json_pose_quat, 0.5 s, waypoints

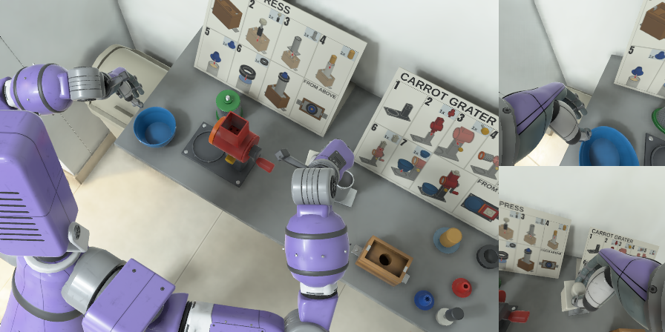R 516 -329 250, 9 25 -96, 95 -31 1, 20, tips 15 23 124, 24 59 125, 7 58 125, -10 43 56. L 484 174 97, 7 -46 -89, -68 -67 29, 26, tips 15 -26 124, 23 -67 125, 6 -67 125, -10 -41 66. Base. Camera 85 -427 1369, 29 19 -94, 52 -85 -1
{"right": {"position": [0.516, -0.329, 0.250], "rotation": [0.076, -0.800, -0.584, -0.109], "gripper": 0.020, "thumb": [0.015, 0.023, 0.124], "index": [0.024, 0.059, 0.125], "middle": [0.007, 0.058, 0.125], "ring": [-0.010, 0.043, 0.056]}, "left": {"position": [0.484, 0.174, 0.097], "rotation": [0.207, 0.907, -0.348, 0.119], "gripper": 0.026, "thumb": [0.015, -0.026, 0.124], "index": [0.023, -0.067, 0.125], "middle": [0.006, -0.067, 0.125], "ring": [-0.010, -0.041, 0.066]}, "base": [0.000, 0.000, 0.000]}

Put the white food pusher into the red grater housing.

{"right": {"position": [0.536, -0.255, 0.316], "rotation": [0.072, -0.601, -0.791, -0.086], "gripper": 0.005, "thumb": [0.016, 0.038, 0.121], "index": [0.022, 0.052, 0.123], "middle": [0.006, 0.052, 0.122], "ring": [-0.010, 0.042, 0.057]}, "left": {"index": [0.024, -0.067, 0.125]}}
